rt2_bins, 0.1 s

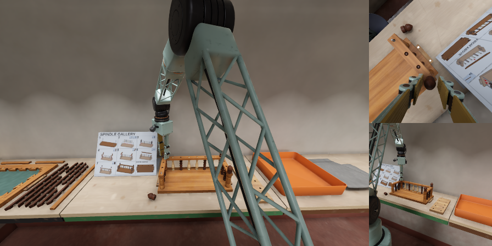R 776 51 1004, 0 0 -100, 94 35 0, 42. Base. Head -21 20. Camera 67 177 1482, 88 -34 -34, -36 -93 0

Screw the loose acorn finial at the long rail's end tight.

0 128 128 128 128 128 128 245 128 128 128 128 128
